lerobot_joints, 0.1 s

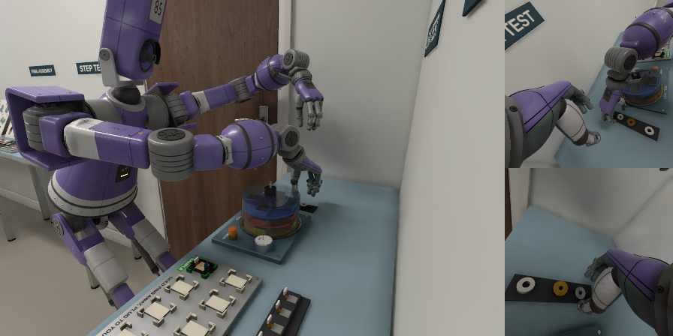R joints 114 -9 -83 56 76 -55 3, 570 231 850, -1 0 -100, 47 88 0, 48, tips 14 15 124, 24 78 125, 6 78 126, -10 40 66. L joints 150 69 -97 91 111 -73 -17, 539 316 1052, 0 0 -100, -77 64 0, 48, tips 15 -15 124, 24 -78 125, 6 -78 125, -10 -40 66. Torso joints 326. Base. Camera 803 -518 1193, -46 83 -31, 88 48 -2
{"right_j1.pos": 113.5, "right_j2.pos": -9.1, "right_j3.pos": -82.8, "right_j4.pos": 55.8, "right_j5.pos": 75.6, "right_j6.pos": -55.0, "right_j7.pos": 3.0, "right_grip.pos": 50, "right_thumb_x.pos": 14.5, "right_thumb_y.pos": 15.1, "right_thumb_z.pos": 124.3, "right_index_x.pos": 24.2, "right_index_y.pos": 77.6, "right_index_z.pos": 125.3, "right_middle_x.pos": 6.4, "right_middle_y.pos": 77.9, "right_middle_z.pos": 125.5, "right_ring_x.pos": -10.2, "right_ring_y.pos": 40.2, "right_ring_z.pos": 66.0, "left_j1.pos": 150.4, "left_j2.pos": 69.2, "left_j3.pos": -96.7, "left_j4.pos": 91.0, "left_j5.pos": 110.9, "left_j6.pos": -73.0, "left_j7.pos": -16.7, "left_grip.pos": 50, "left_thumb_x.pos": 14.8, "left_thumb_y.pos": -15.4, "left_thumb_z.pos": 124.5, "left_index_x.pos": 23.5, "left_index_y.pos": -77.9, "left_index_z.pos": 125.2, "left_middle_x.pos": 5.8, "left_middle_y.pos": -78.0, "left_middle_z.pos": 125.3, "left_ring_x.pos": -9.9, "left_ring_y.pos": -40.1, "left_ring_z.pos": 65.5, "t1.pos": 325.9, "forward.pos": 0.0, "left.pos": 0.0, "turn_left.pos": 0.0}

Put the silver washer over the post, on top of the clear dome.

{"right_j1.pos": 113.5, "right_j2.pos": -9.0, "right_j3.pos": -86.8, "right_j4.pos": 55.0, "right_j5.pos": 78.0, "right_j6.pos": -51.7, "right_j7.pos": 2.9, "right_grip.pos": 39, "right_thumb_x.pos": 15.5, "right_thumb_y.pos": 20.1, "right_thumb_z.pos": 124.3, "right_index_x.pos": 24.2, "right_index_y.pos": 72.6, "right_index_z.pos": 125.2, "right_middle_x.pos": 6.4, "right_middle_y.pos": 72.9, "right_middle_z.pos": 125.5, "right_ring_x.pos": -10.2, "right_ring_y.pos": 40.2, "right_ring_z.pos": 65.8, "left_j1.pos": 150.3, "left_j2.pos": 69.2, "left_j3.pos": -96.7, "left_j4.pos": 91.0, "left_j5.pos": 110.9, "left_j6.pos": -72.9, "left_j7.pos": -16.7, "left_grip.pos": 50, "left_thumb_x.pos": 14.9, "left_thumb_y.pos": -15.4, "left_thumb_z.pos": 124.5, "left_index_x.pos": 23.5, "left_index_y.pos": -78.0, "left_index_z.pos": 125.2, "left_middle_x.pos": 5.8, "left_middle_y.pos": -78.1, "left_middle_z.pos": 125.3, "left_ring_x.pos": -9.9, "left_ring_y.pos": -39.9, "left_ring_z.pos": 64.8, "t1.pos": 326.6, "forward.pos": 0.0, "left.pos": 0.0, "turn_left.pos": 0.0}
